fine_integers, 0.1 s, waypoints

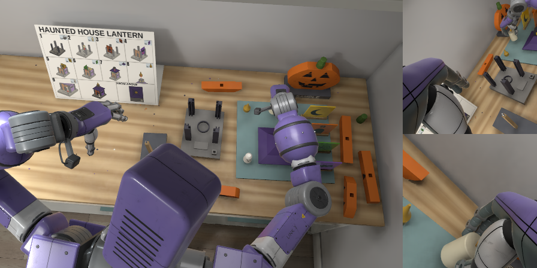R 693 -274 88, 2 -18 -98, 99 14 -1, 31, tips 15 23 124, 24 70 125, 7 69 125, -10 41 57. L 351 180 411, 0 0 -100, -91 42 1, 96, tips 15 12 123, 21 -106 124, 4 -106 125, -13 -107 122. Base. Camera 111 -113 1146, 36 8 -93, 20 -98 0
69265,-27381,8794,19644,22735,-1817,3104,1520,2341,12420,2417,6961,12532,655,6929,12529,-998,4088,5731,35096,18011,41106,16900,-26475,-88,9600,1502,1199,12308,2110,-10569,12422,397,-10622,12529,-1254,-10689,12155,0,0,0

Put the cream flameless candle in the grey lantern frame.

69265,-27381,8794,19630,22702,-1709,1551,1620,3541,12220,2317,6348,12419,638,6215,12319,-998,4176,5597,35015,17966,41131,16963,-26452,39,9600,1502,1198,12309,2110,-10567,12423,397,-10621,12530,-1254,-10689,12155,-2,-16,0
